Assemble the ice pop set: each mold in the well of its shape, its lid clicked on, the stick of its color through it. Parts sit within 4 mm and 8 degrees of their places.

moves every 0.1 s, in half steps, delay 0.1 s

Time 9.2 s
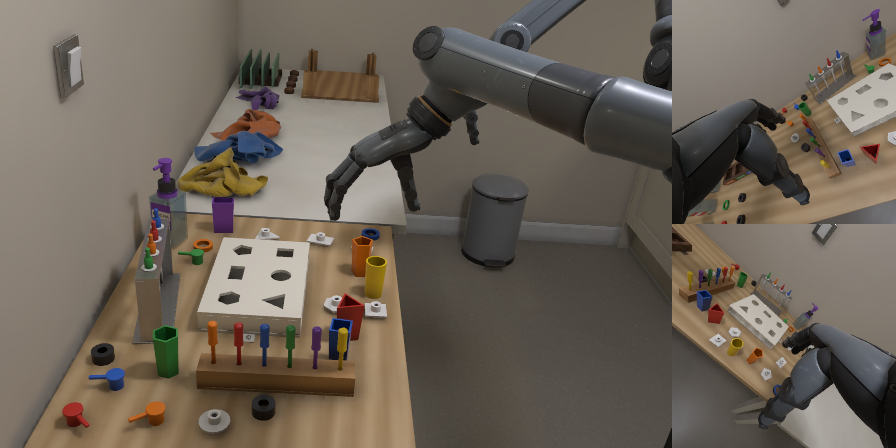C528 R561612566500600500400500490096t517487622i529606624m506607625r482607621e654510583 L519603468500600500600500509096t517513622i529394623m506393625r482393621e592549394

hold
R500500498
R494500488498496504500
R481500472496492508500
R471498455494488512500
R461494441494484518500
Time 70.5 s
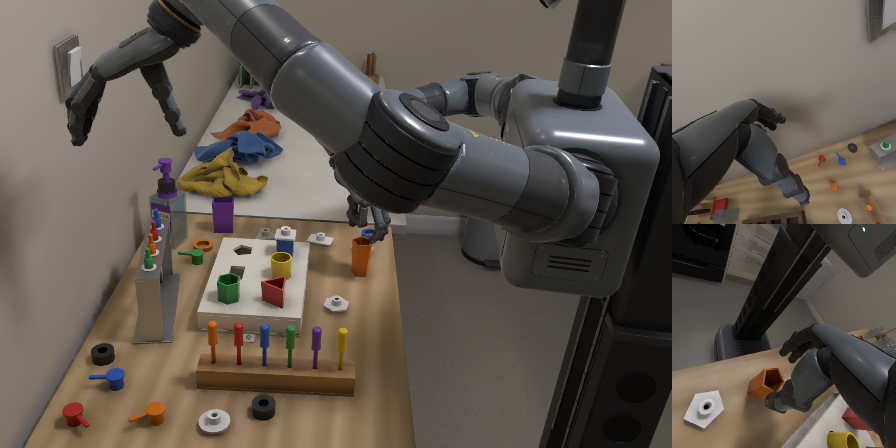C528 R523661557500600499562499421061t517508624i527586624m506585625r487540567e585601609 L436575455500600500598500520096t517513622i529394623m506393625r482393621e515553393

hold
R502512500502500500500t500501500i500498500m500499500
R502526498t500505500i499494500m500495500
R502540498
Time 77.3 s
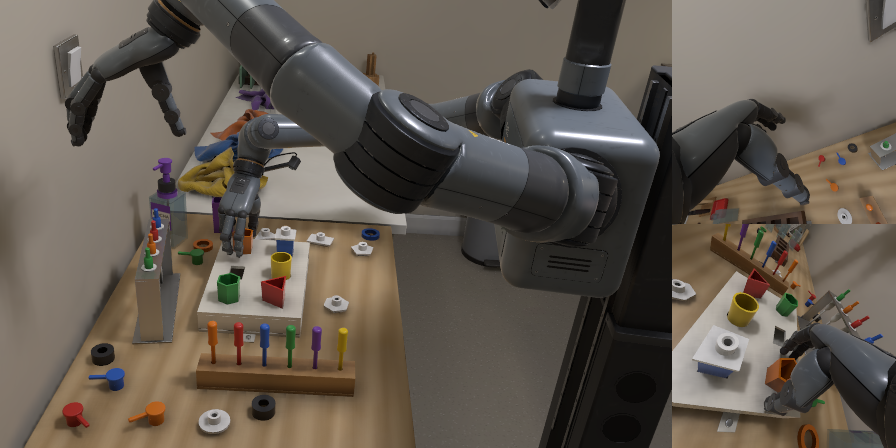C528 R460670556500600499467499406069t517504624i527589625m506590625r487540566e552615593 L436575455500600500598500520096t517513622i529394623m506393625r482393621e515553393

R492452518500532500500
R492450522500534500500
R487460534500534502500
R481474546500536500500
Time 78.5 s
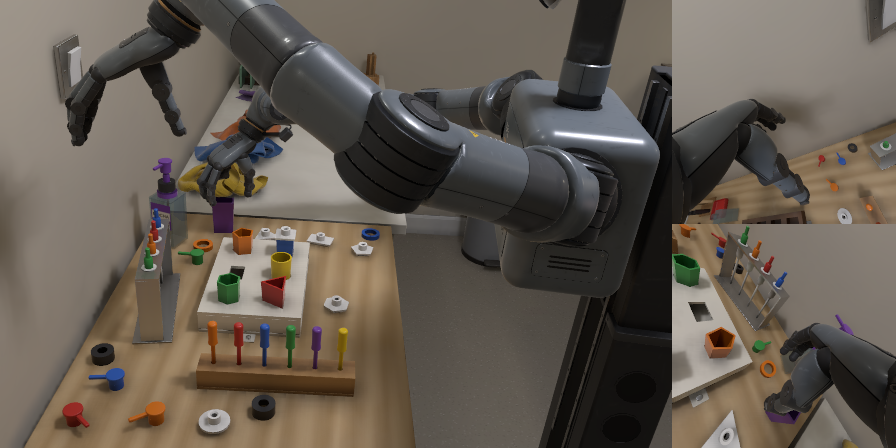C528 R448657582499600500411499454069t517504624i527589625m506590625r487540566e558609599 L437575455500600500598500520096t517513622i529394623m506393625r482393621e515553393

R477504554502536502500
R479508550502536500500
R485516536502530500500
R492522518500522502500
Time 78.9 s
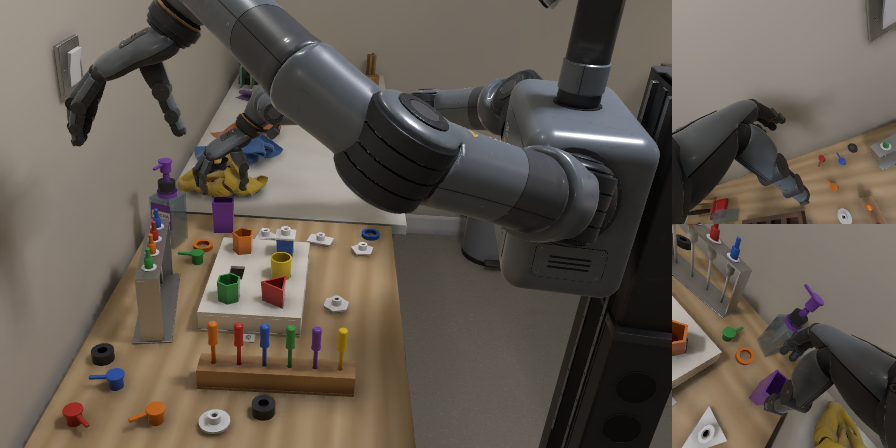C528 R443658594499600500402499479069t517504624i527589625m506590625r487540566e556609598 L436575455500600500598500520096t517513622i529394623m506393625r482393621e515553393

R498518506500512502500
hold
R500500500
hold
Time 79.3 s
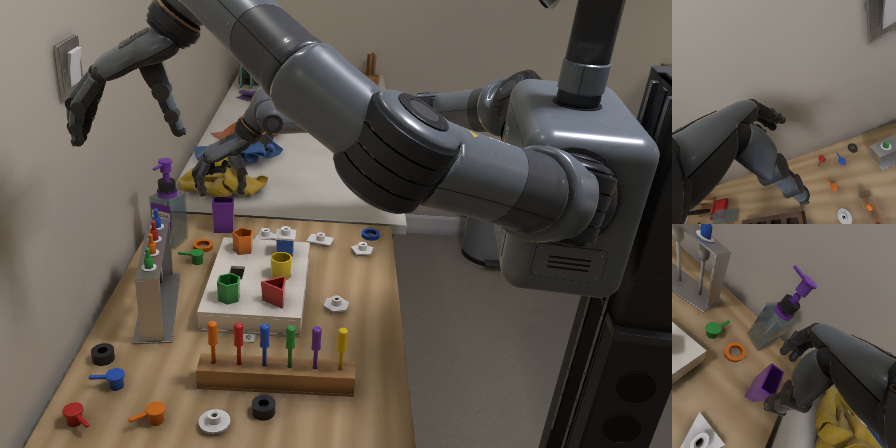C528 R442661597499600500401499489069t517504624i527589625m506590625r487540566e556611597 L436575455500600500598500520096t517513622i529394623m506393625r482393621e515553393

R500502500t500503500i500497500m500497500
R500512500500500498500t500505500i499495500m500495500
R502526500t500505500i499495500m500495500
R502538500500498498500t500505500i500495500m500495500
R502544500t500504500i500495500m500495500
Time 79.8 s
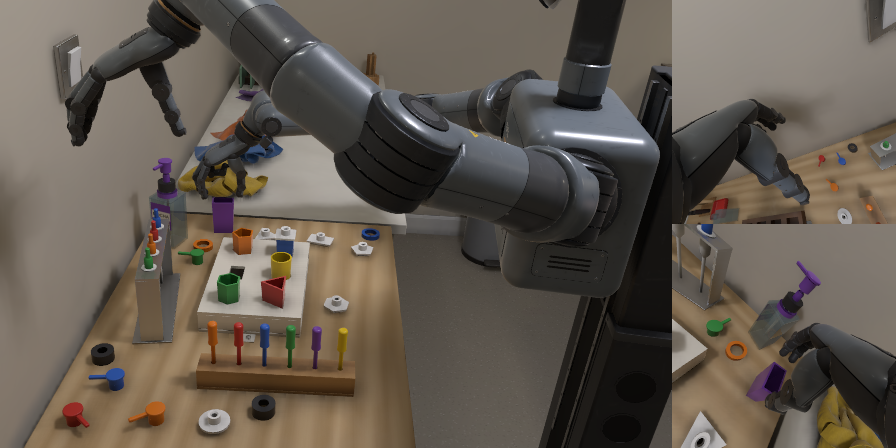C528 R442664597500600500401500489061t517508624i527585625m506585625r487540566e556612597 L436575455500600500598500520096t517513622i529394623m506393625r482393621e515553393

R500536500t500504500i500495500m500495500
R500526500t500504500i500495500m500495500
R500514500t500504500i500495500m500495500
Rt500504500i500495500m500495500
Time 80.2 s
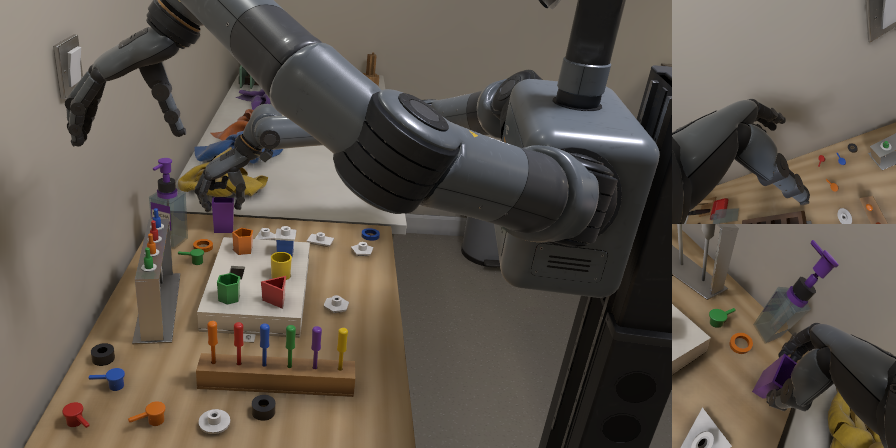C528 R442672597500600500401500488050t517512624i526579625m506579625r487540566e555614595 L436575455500600500598500520096t517513622i529394623m506393625r482393621e515553393

Rt500504500i500495500m500495500
Rt500501500i500499500m500499500
Rt501507500i500498500m500497499r500500499
Rt501514498i500495499m500495498r500500497
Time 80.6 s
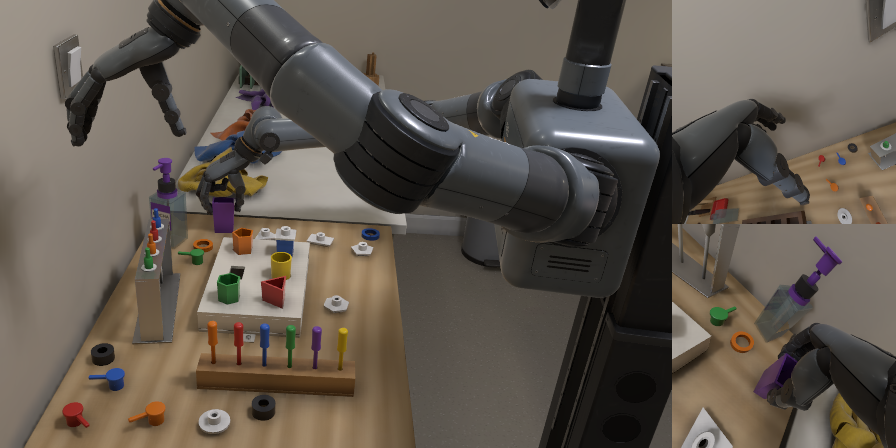C528 R442672597500600500401500488046t517513624i526576625m506576625r487540566e555615594 L436575455500600500598500520096t517513622i529394623m506393625r482393621e515553393

Rt501517498i499493499m500493498
Rr500500497
Rt501517498i499491499m500491498r500500497
Rr500500497
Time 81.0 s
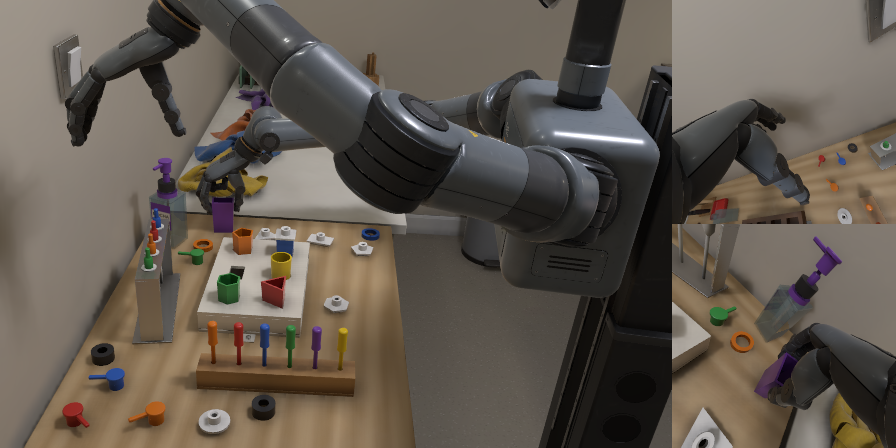C528 R442672597500600500401500488044t517516624i526576625m506575625r487540563e555615594 L436575455500600500598500520096t517513622i529394623m506393625r482393621e515553393

R500496500r500500497
R500478498500492500500e500484508
R502456494500484500500t502517497r500501497
R508446478500474500500
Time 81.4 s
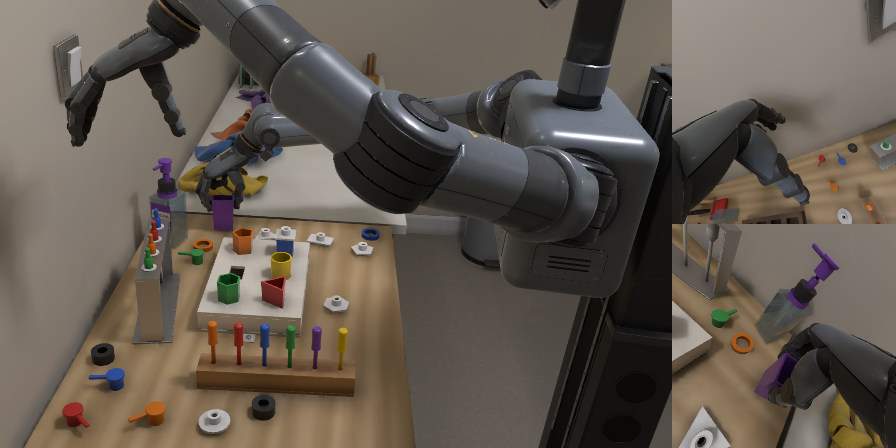C528 R442669597500600500401500484043t516515624i526575625m506575625r487540559e555613595 L436575455500600500598500520096t517513622i529394623m506393625r482393621e515553393

R513446458500466500500
R515450444498462500500r500501499
R515454438498462498500
R515456438500462498500
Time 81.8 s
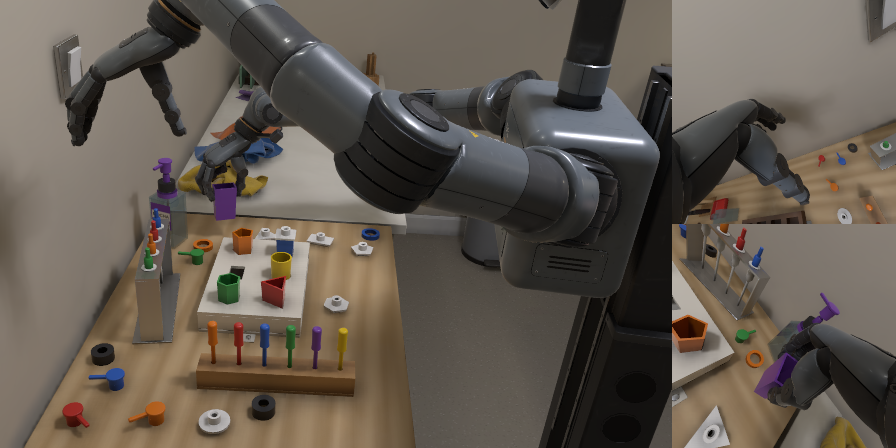C528 R445657585500600500410500457043t517515624i526575625m506575625r487542557e555608598 L437575455500600500598500520096t517513622i529394623m506393625r482393621e515553393

R517458438500462498500
R517458438498462500500
R517460436498460500500
R517468434498460498500
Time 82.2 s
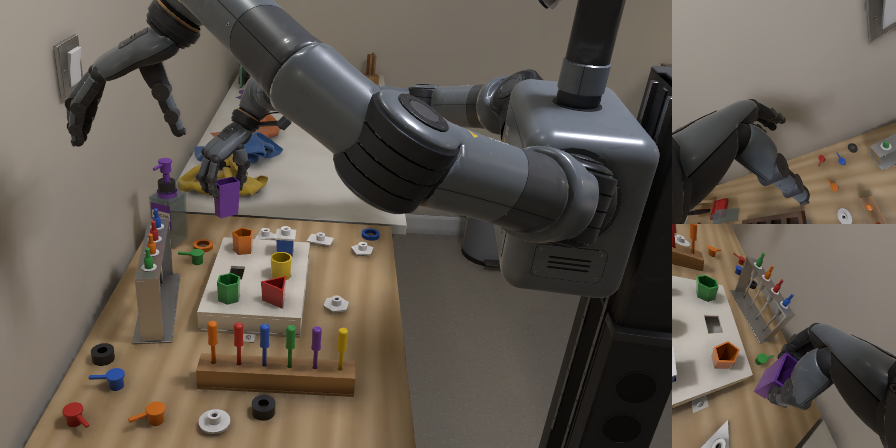C528 R449648572499600500426500433043t517515624i526575625m506575625r487542557e554606598 L436575455500600500598500520096t517513622i529394623m506393625r482393621e515553393

R517474432500462498500
R519484428500462498500
R519494426498462500500
R519500426498462500500e478500484
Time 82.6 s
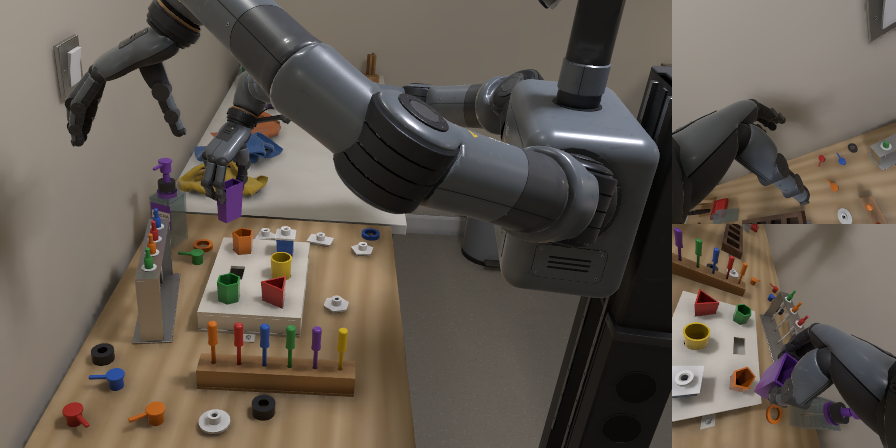C528 R453644556500600500449500414043t517515624i526575625m506575625r487542557e549606595 L436575455500600500598500520096t517513622i529394623m506393625r482393621e515553393

R521504426500462498500
R519514428500462498500
R517528432498462500500
R515542442498462500500
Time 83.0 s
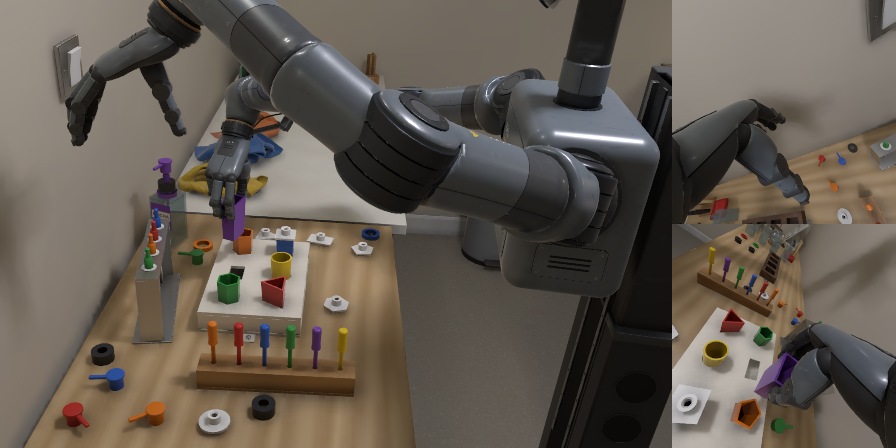C528 R457647542501600500472500404043t517515624i526575625m506575625r487542557e545607592 L437575455500600500598500520096t517513622i529394623m506393625r482393621e515553393

R513552452500462500500
R507550470500470500500
R506540484500478500500
R502522494500488500500
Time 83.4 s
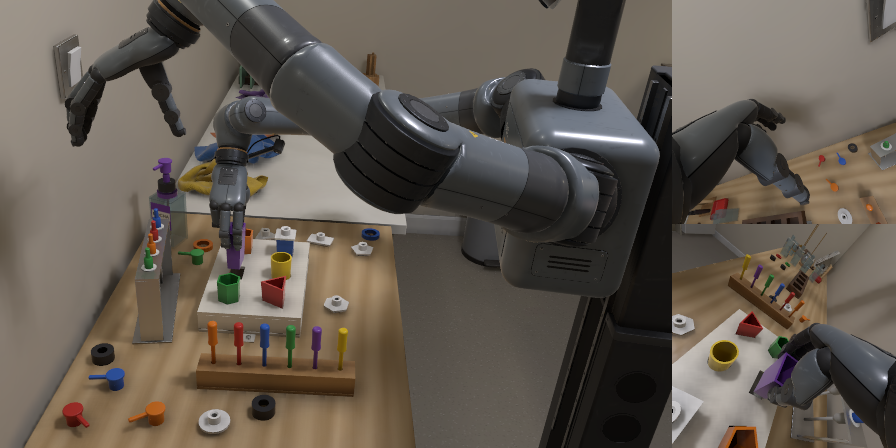C528 R459657534500600500496500400043t517515624i526575625m506575625r487542557e541611585 L436575455500600500598500520096t517513622i529394623m506393625r482393621e515553393

R502506498
hold
hold
R500502502
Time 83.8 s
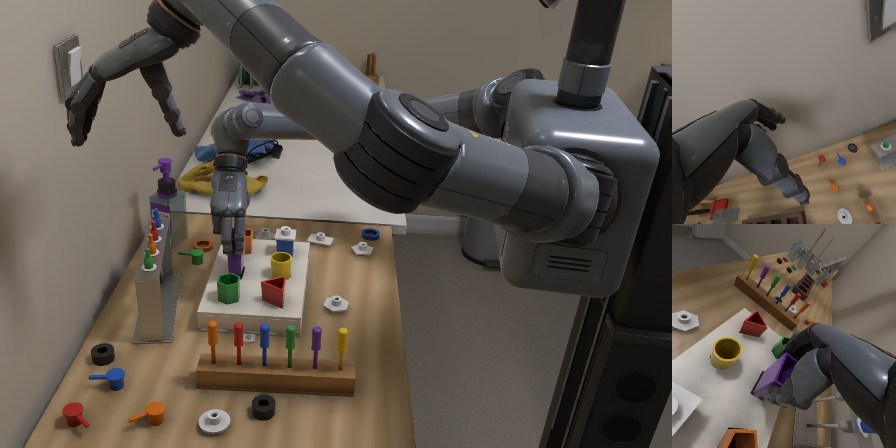C528 R459659533500600500500500400043t517515624i526575625m506575625r487542557e540612584 L436575455500600500598500520096t517513622i529394623m506393625r482393621e515553393

R500506502500500498500
R500514500
R500522500
R500530500
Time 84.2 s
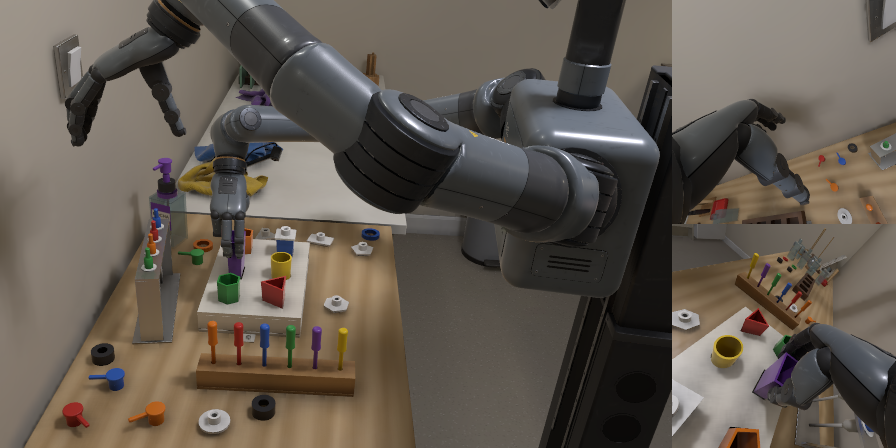C528 R459661533501600500500500400043t517515624i526575625m506575625r487542557e539612583 L436575455500600500598500520096t517513622i529394623m506393625r482393621e515553393

R500534500
R500532500
R500528500
R500520500
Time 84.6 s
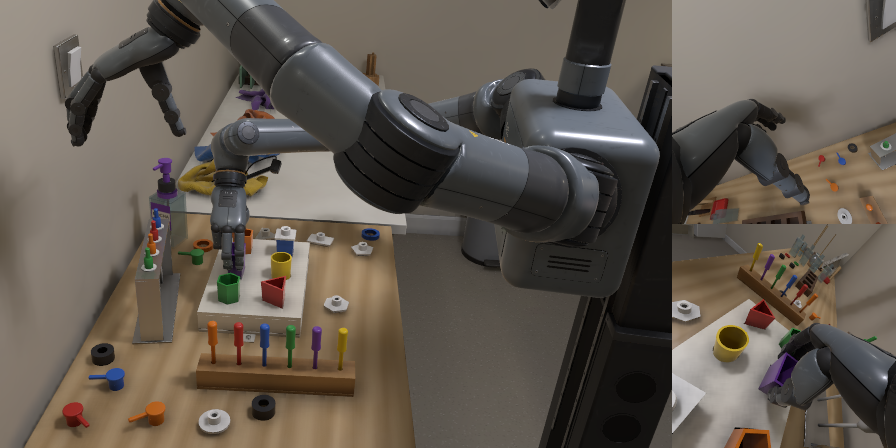C528 R459669533501600500500500400043t517515624i526575625m506575625r487542557e540615581 L436575455500600500598500520096t517513622i529394623m506393625r482393621e515553393

R502512500
R502506500
R500502500
hold
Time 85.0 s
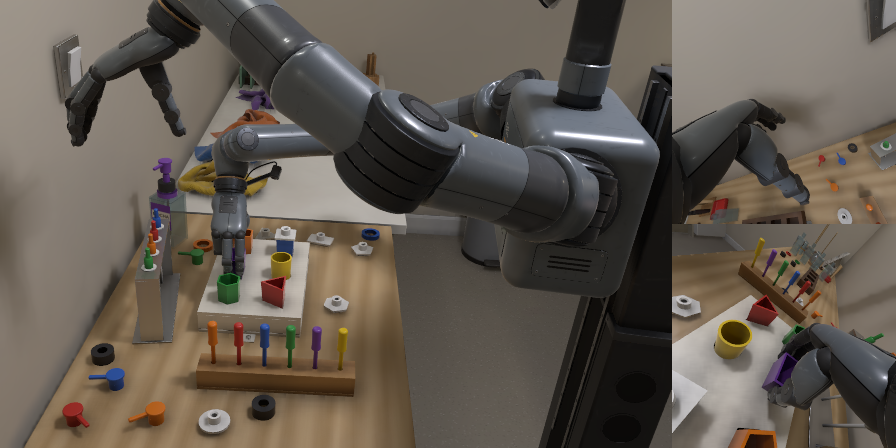C528 R459670533501600500500500400043t517515624i526575625m506575625r487542557e540616581 L437575455500600500598500520096t517513622i529394623m506393625r482393621e515553393

hold
Rt500513499i500493499m500494499r500501500
Rt500504500i500498500m500498500
Rt500499500i500501500m500501500r500499500
Rm500501500r500499500
Rt500499500i500502500m500502500
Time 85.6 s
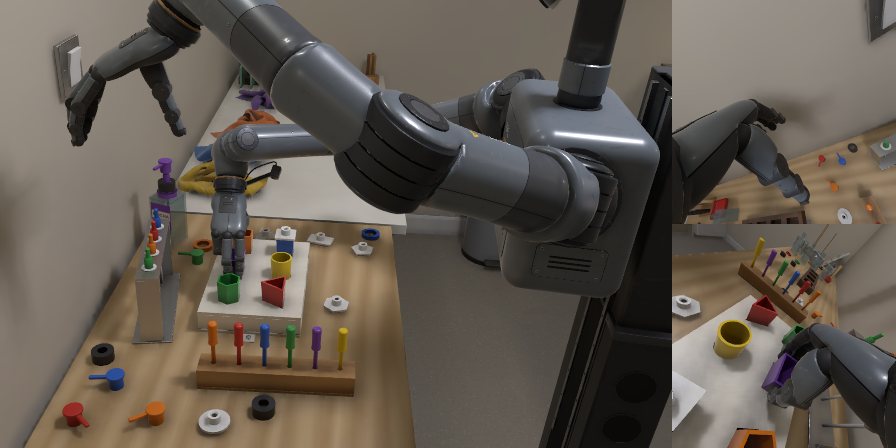C528 R459670533501600500500500400047t516514624i526577625m506577625r487542557e540616581 L436575455500600500598500520096t517513622i529394623m506393625r482393621e515553393

Rt500498500i500502500m500502500
Rt500495500i501507500m500506500r500500502
Rt500493500i501508500m500508500r500499505
Rt500496500r500498506
Rr500499506
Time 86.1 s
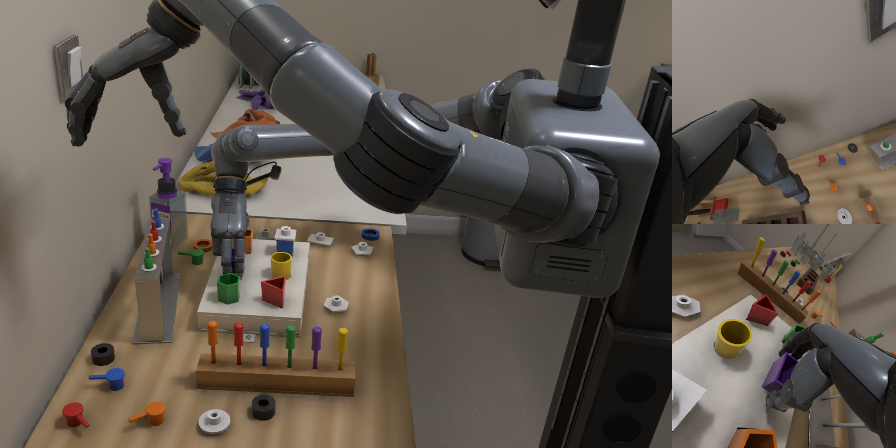C528 R459670533501600500500500400061t516508624i527585625m506585625r487540561e540616581 L436575455500600500598500520096t517513622i529394623m506393625r482393621e515553393

R500496500r500500505
R500480500
R500458498500502500500
R502438488500506500500
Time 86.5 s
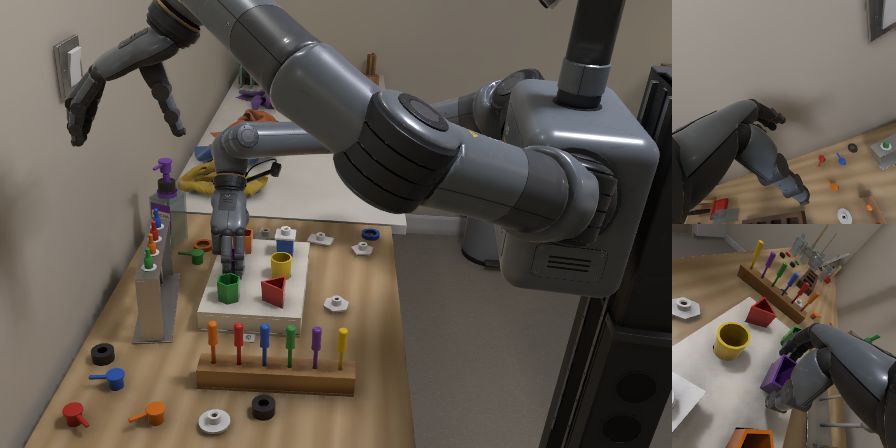C528 R459666533501600500499500400062t516507624i527586625m506585625r487540566e540615582 L436575455500600500598500520096t517513622i529394623m506393625r482393621e515553393

R502428474500512500500e500476516
R501442442500518500500e498482508
R502464410500524500500
R504480394500526500500
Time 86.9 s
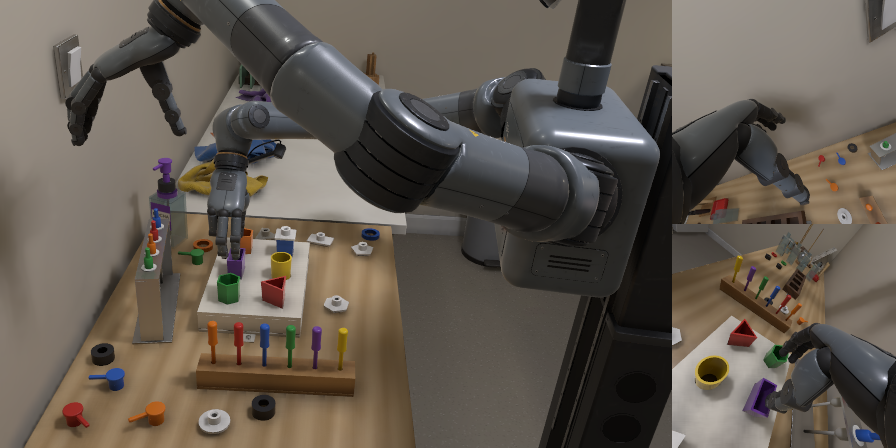C528 R459654521501600500487500401062t516507624i527586625m506585625r487540566e539612583 L437575455500600500598500520096t517513622i529394623m506393625r482393621e515553393

R504484392500526502500
R504486392500526502500
R506486392498526502500
R506486392498526502500
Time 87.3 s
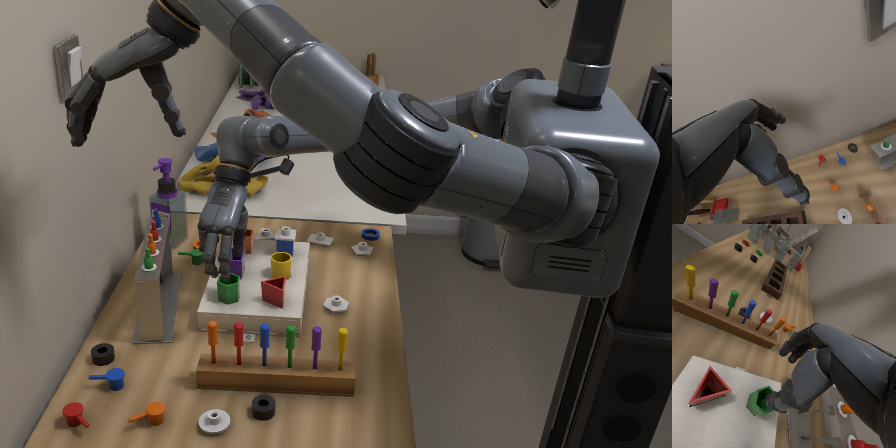C528 R460651498501600500468500405062t516507624i527586625m506586625r487540566e535614576 L436575455500600500598500520096t517513622i529394623m506393625r482393621e515553393

R504488392500526500500
R504490392500526500500
R504496394500526502500
R504498392500526502500
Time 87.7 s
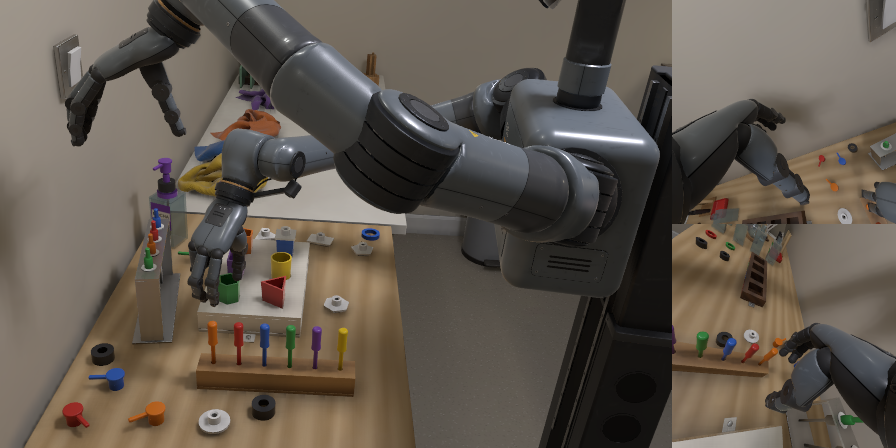C528 R461649477501600500452500412062t516507624i527586625m506586625r487540566e530615567 L436575455500600500598500520096t517513622i529394623m506393625r482393621e515553393

R504502392500526502500
R504514400500528502500
R504532408500528502500
R503560426498526502500
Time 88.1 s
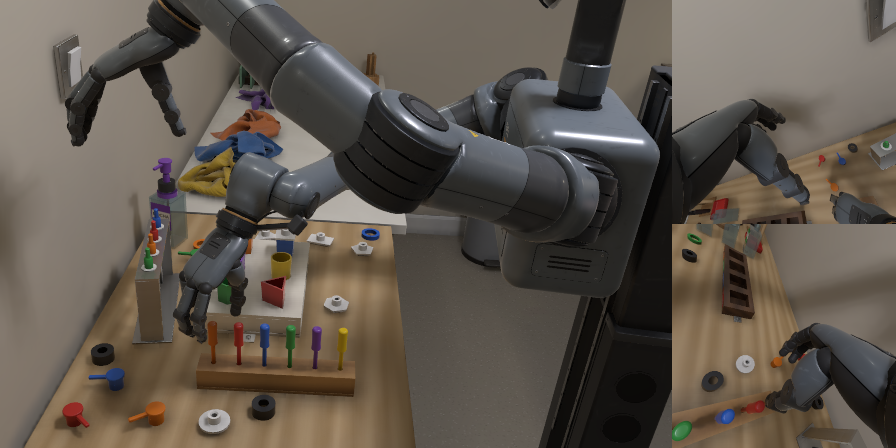C528 R462652452500600500434500425062t516507624i527586625m506586625r487540566e525618547 L436575455500600500598500520096t517513622i529394623m506393625r482393621e515553393

R501582442498526502500
R501588458500524500500
R501578466500520500500e515522458
R502562482500516502500
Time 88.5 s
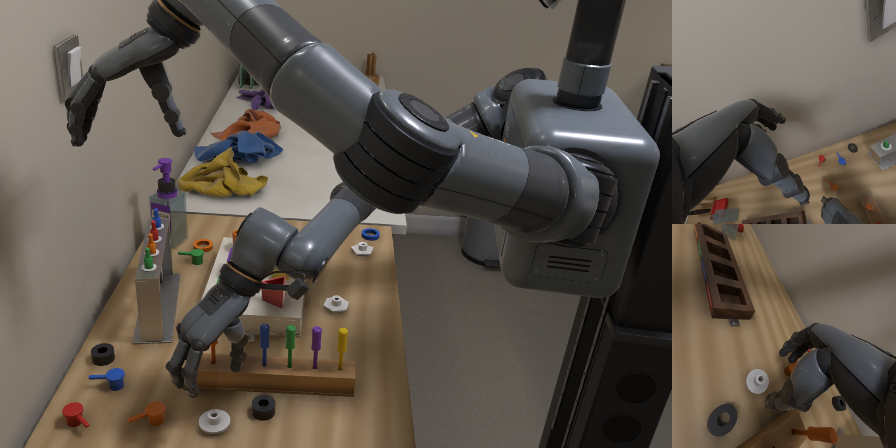C528 R462667442500600500423500437062t516507624i527586625m506586625r487540566e528623537 L436575455500600500598500520096t517513622i529394623m506393625r482393621e515553393

R500544494500510502500
R500522500
R500508502500502500500
hold
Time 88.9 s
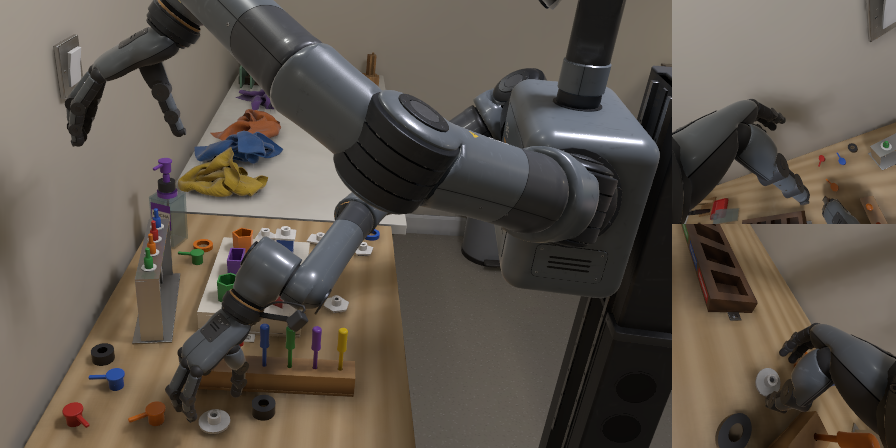C528 R462675441499600500419499442062t516507624i527586625m506586625r487540566e530625533 L436575455500600500598500520096t517513622i529394623m506393625r482393621e515553393

hold
R502504500t501502500i500499500m500497500
R502506500t501504500i500497500m500495500
R502508500m500495500
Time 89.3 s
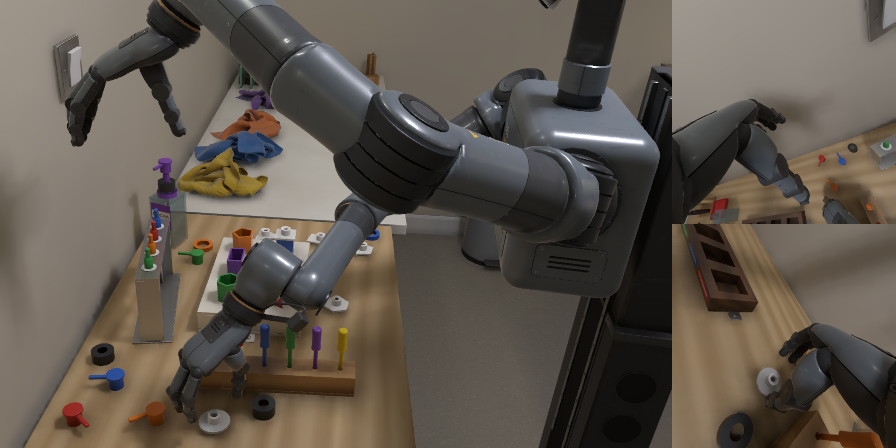C528 R463676441500600500419500442058t517509624i527585625m506583625r487540566e530626533 L436575455500600500598500520096t517513622i529394623m506393625r482393621e515553393

R500508500t500504500i500496500m500494500
R500510500t500504500i500496500m500494500
R500510500i500496500m500494500
R500512502t500504500i500495500m500494500
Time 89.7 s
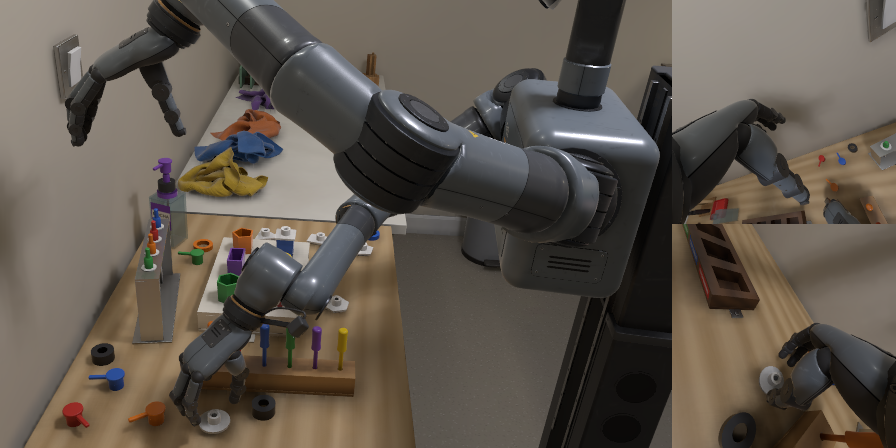C528 R463678440500600500419500442048t517514624i527580625m506576625r487540566e530626532 L436575455500600500598500520096t517513622i529394623m506393625r482393621e515553393

R500512502t500504500i500495500m500494500
R500512500t500504500i499494500m500494500
R500510500t500504500i499494500m500494500
R500510500t500505500i499494500m500494500
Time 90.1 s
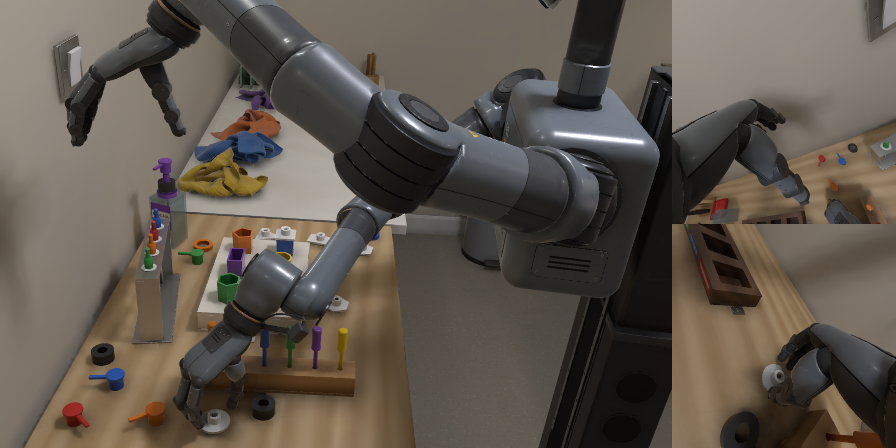C528 R463680441499600500419500442036t517518624i526573625m506568625r487540566e531627532 L436575455500600500598500520096t517513622i529394623m506393625r482393621e515553393

R500508500t500505500i499494500m500494500
R502506500t500505500i499493500m500494500
R502506500t500505500i499493500m500494500
Rt500506500i499493500m500494500
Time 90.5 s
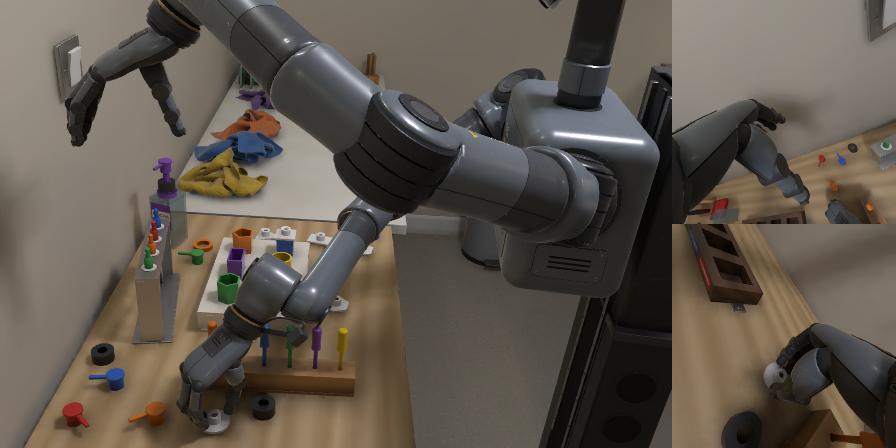C528 R463682441499600500419500442024t517523624i525566625m506562625r487540566e531627531 L436575455500600500598500520096t517513622i529394623m506393625r482393621e515553393

Rt500506499i499493499m500494499
R500500502500500498500t500506499i499493499m500493499
Rt500501499i499494499m500499499
Rt499501500i500499500m500498499
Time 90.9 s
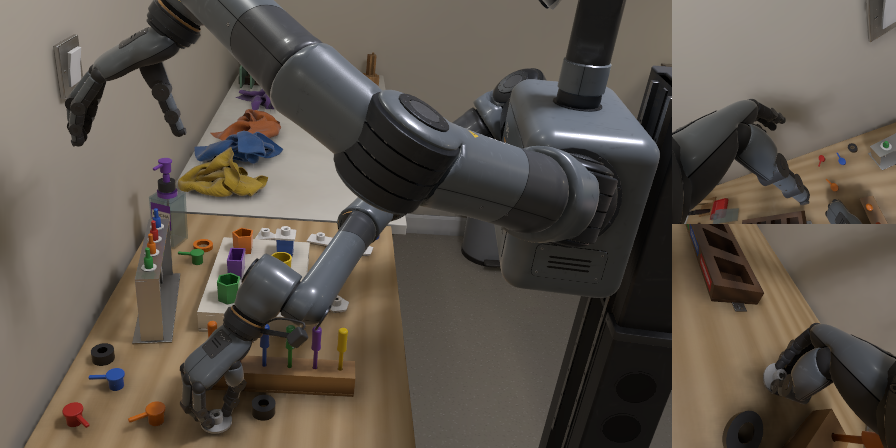C528 R463682441500600500419500442014t517527624i524558625m506556625r487540566e531628531 L436575455500600500598500520096t517513622i529394623m506393625r482393621e515553393

R500500500t500510498i500498499m500495498r500500499
Rt501518495i500495497m500492496r500500497
hold
R500496500t502516496i499493498m500491496r500500497
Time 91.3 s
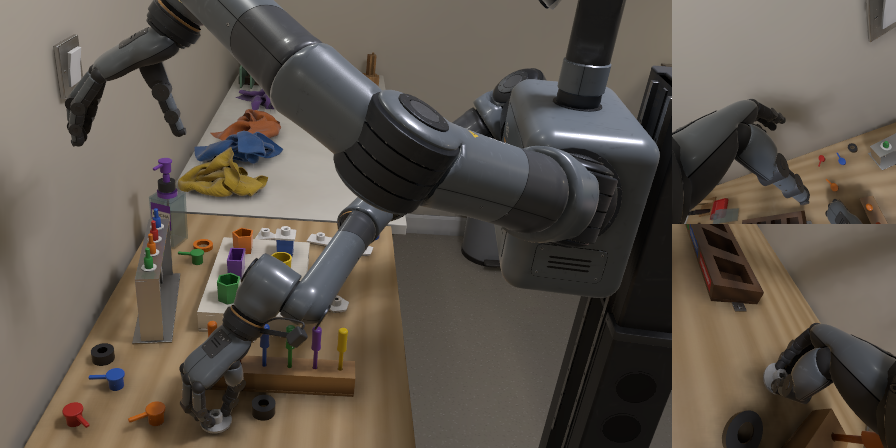C528 R463682441500600500419500442012t517529623i524558624m506556625r487541564e531627531 L436575455500600500598500520096t517513622i529394623m506393625r482393621e515553393

R500480500i499492498r500500497
R500460502t501516496
R504438514i499491497m500491496r500500497
R507420530t501517495e485482542
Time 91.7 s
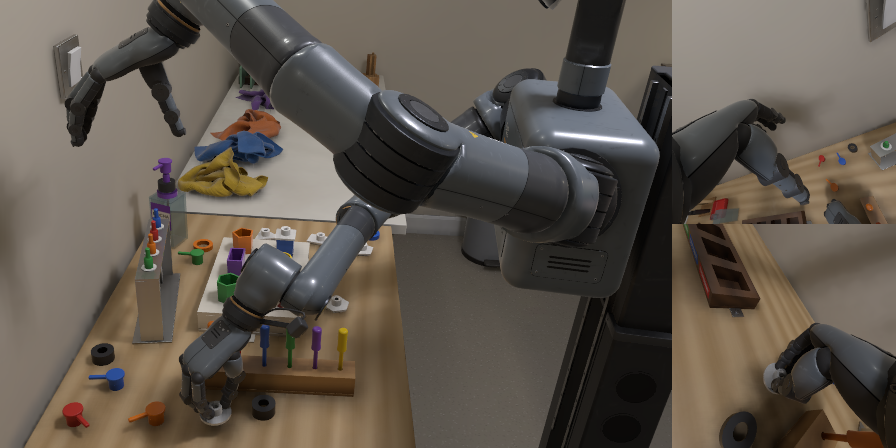C528 R463674442500600500419500442011t517529624i524558625m506556625r487541561e530626534 L436575455500600500598500520096t517513622i529394623m506393625r482393621e515553393

R509410542t501518494m500490495r500501497e485478550
R509408548t502520493i499490496m500489494e489480552
R511410556t502521493r500501498e491482554
R513418564r500501499e497484558
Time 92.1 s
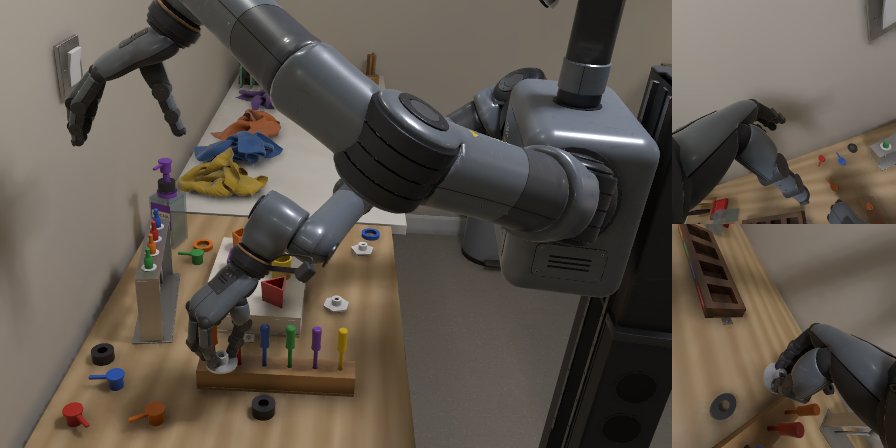C528 R465655452500600500419500442011t517529623i524557624m506556625r487542558e528622545 L436575455500600500598500520096t517513622i529394623m506393625r482393621e515553393

R517442578r500501499e507492568
R520466590
R520488600
R522500604
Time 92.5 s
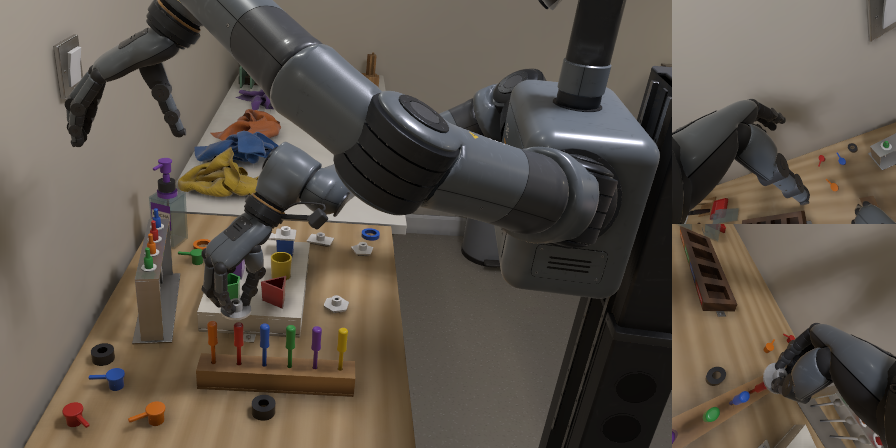C528 R468646468499600499419499442011t517529623i524557624m506556625r486543557e530622557 L436575455500600500598500520096t517513622i529394623m506393625r482393621e515553393

R522510604
R522514604
R522516604
R522516602502500498500
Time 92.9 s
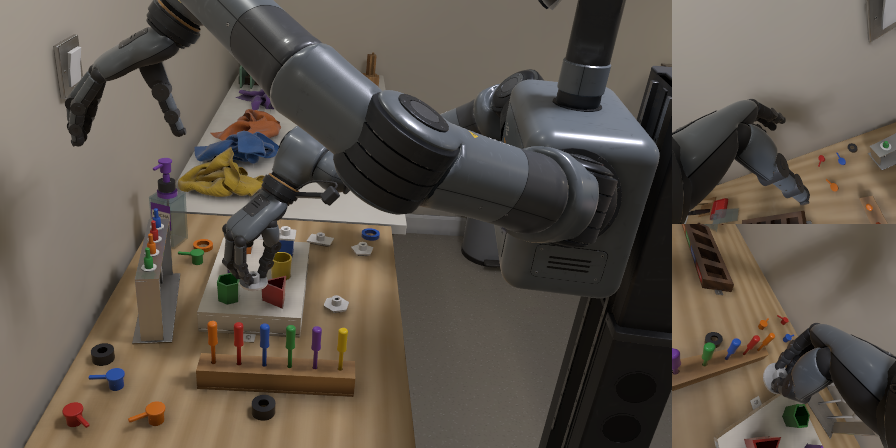C528 R473648490500600500419499442011t517529623i524557624m506556625r486543557e541624575 L436575455500600500598500520096t517513622i529394623m506393625r482393621e515553393

R522516602
R522516602
R522518602e571474565
R522518600
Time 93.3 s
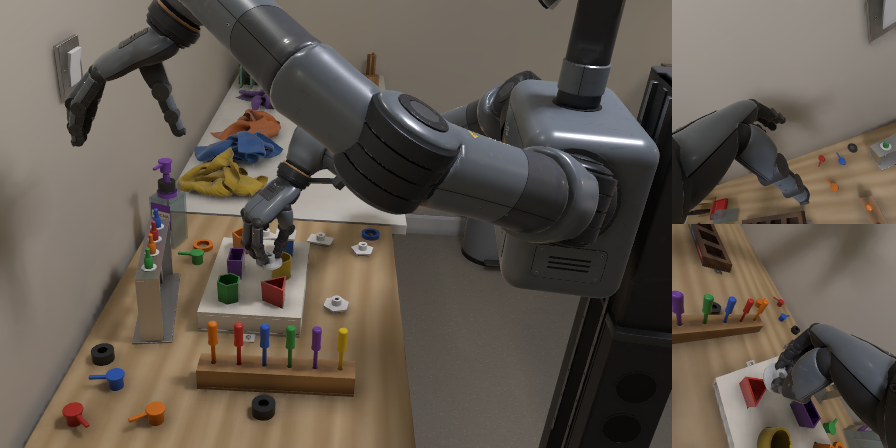C528 R478652515500600500419500442011t517529623i524557624m506556625r486543557e559621594 L436575455500600500598500520096t517513622i529394623m506393625r482393621e515553393

R520518590
R515518576502500500500
R509520550
R504522526
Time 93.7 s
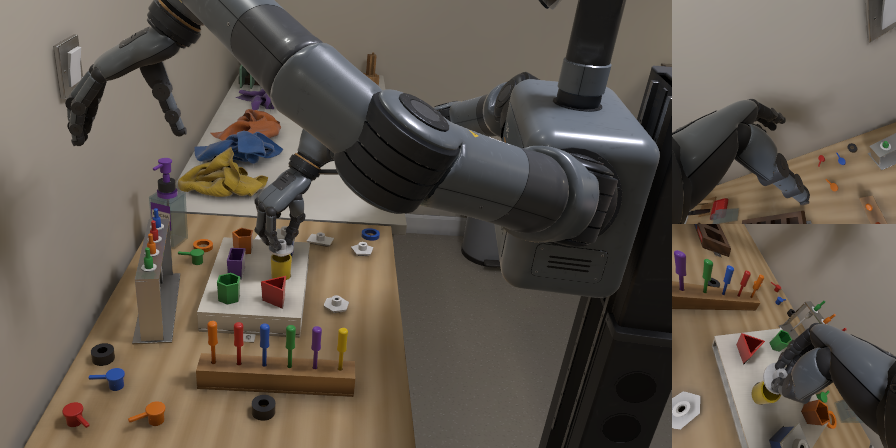C528 R481655531499600501419500442011t517529623i524557624m506556625r486543557e569616601 L437575455500600500598500520096t517513622i529394623m506393625r482393621e515553393

R502514510
R500506502
hold
hold
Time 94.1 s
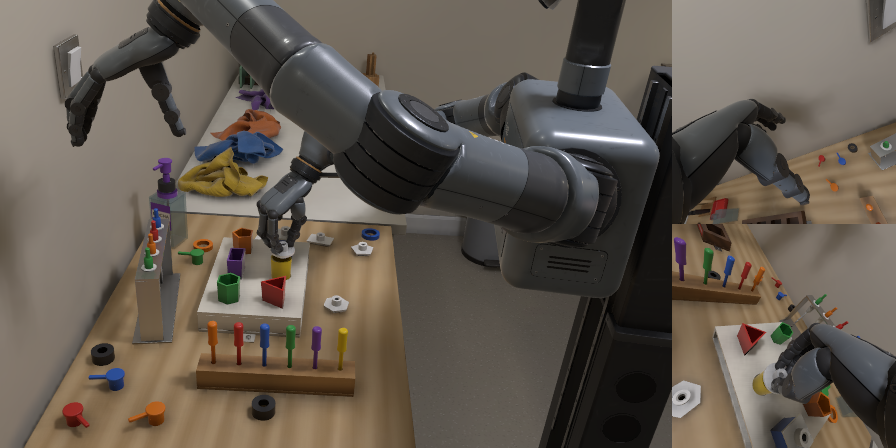C528 R481658533500600501419500442011t517529623i524557624m506556625r486543557e572616602 L436575455500600500598500520096t517513622i529394623m506393625r482393621e515553393

R496502498512500490500
R492506498522500482500
R492508498516500486500
R498508498506500494500
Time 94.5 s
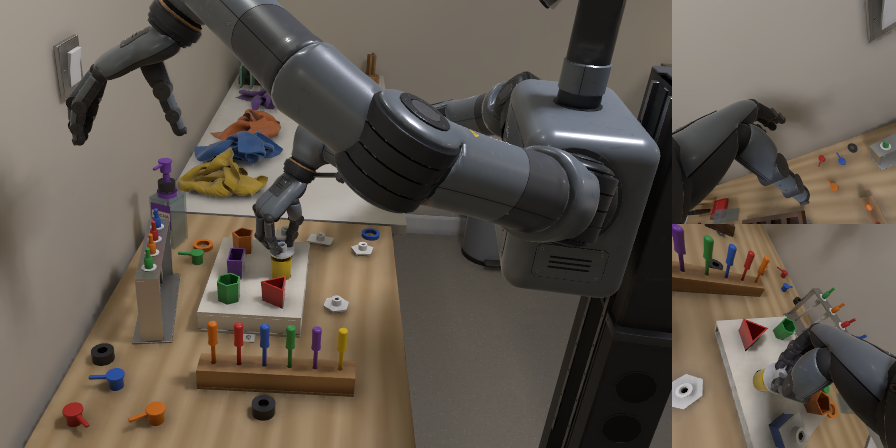C528 R480659533508599511419513442011t517529623i524557624m506556625r486543557e565615599 L436575455500600500598500520096t517513622i529394623m506393625r482393621e515553393

R502506498
R500504496
R496502494
R494500494
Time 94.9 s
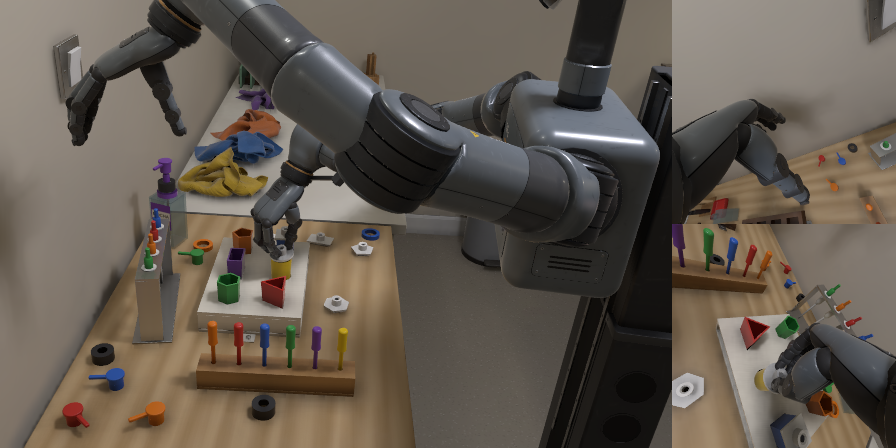C528 R480660532509599511419514442011t517529623i524557624m506556625r486543557e564616598 L437575455500600500598500520096t517513622i529394623m506393625r482393621e515553393

R496502498494500506500
R502502502488500510500
R508504508486500512500
R508506508486500510500
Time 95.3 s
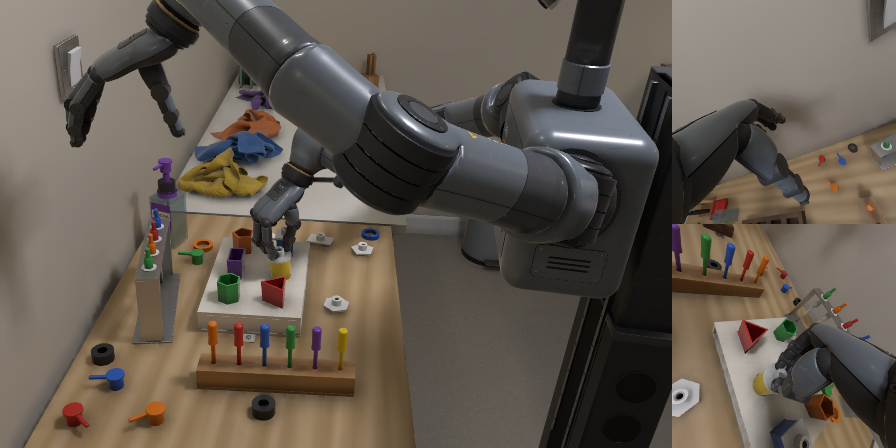C528 R480661532504600506419507442011t517529623i524557624m506556625r486543557e566617599 L436575455500600500598500520096t517513622i529394623m506393625r482393621e515553393

R506508506490500506500
R502508504
R500508500500500500500
R500508500
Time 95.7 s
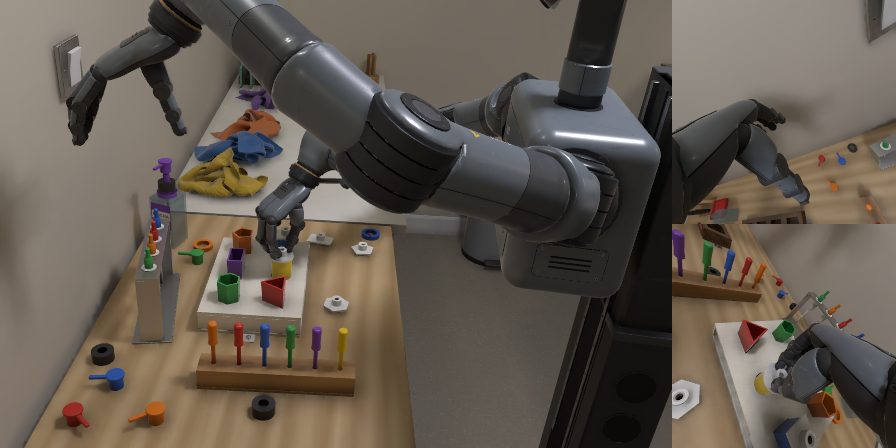C528 R481661533500600500419500442011t517529623i524557624m506556625r486543557e572617601 L437575455500600500598500520096t517513622i529394623m506393625r482393621e515553393

hold
hold
R500516500
R500526500
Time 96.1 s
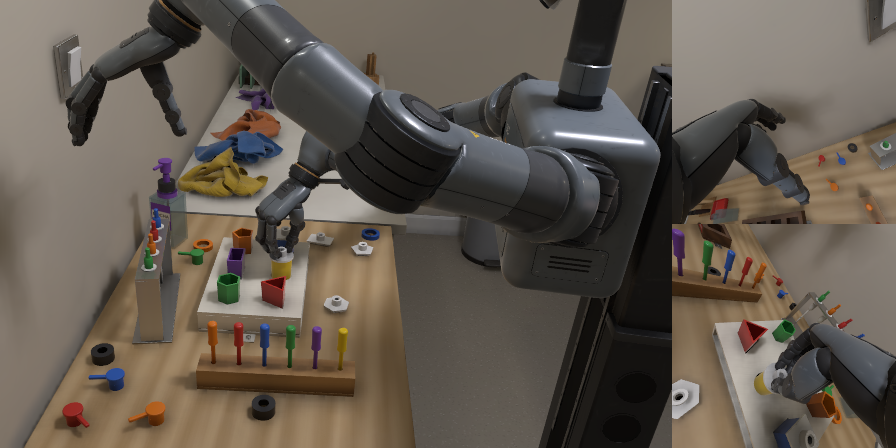C528 R481661533500600501419500442011t517529623i524557624m506555624r486543557e572617601 L437575455500600500598500520096t517513622i529394623m506393625r482393621e515553393

R500534500m500491496
R500540502m500490495
R500544502
R500548502
